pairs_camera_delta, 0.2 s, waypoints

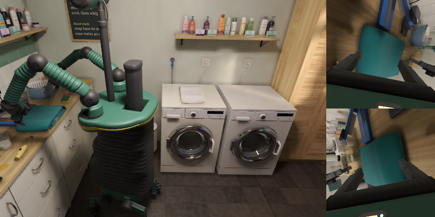R -919 -111 1668, -27 93 -26, -4 26 96, 102. L -919 52 1375, -27 27 92, 4 -96 29, 102. Base. Camera 869, 2 -87 -48

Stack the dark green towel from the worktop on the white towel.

R: position x=-6 y=+32 z=+16 rotation rx=-1.5 ry=+1.4 rz=-0.5 grip=-4 | L: position x=-7 y=+29 z=+19 rotation rx=+1.5 ry=-0.3 rz=-1.4 grip=-5 | base forward=+0 left=+0 turn_left=+0.0
